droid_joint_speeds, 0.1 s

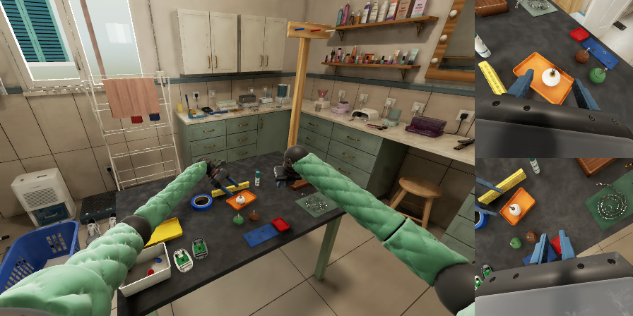R joints 67 7 -66 80 49 -80 -151, 904 216 210, 39 27 -88, 57 -82 0, 22. L joints 46 39 -26 54 -80 90 -87, 931 476 79, 10 -82 -57, -99 -12 0, 76. Torso joints 675. Camera 148 48 723, 79 41 -46, 46 -89 0

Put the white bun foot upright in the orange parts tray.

[0.00, 0.00, 0.00, 0.00, 0.00, 0.00, 0.00, 0.80, 0.09, 0.12, 0.02, 0.06, 0.06, 0.13, 0.11, 0.27, -0.002]
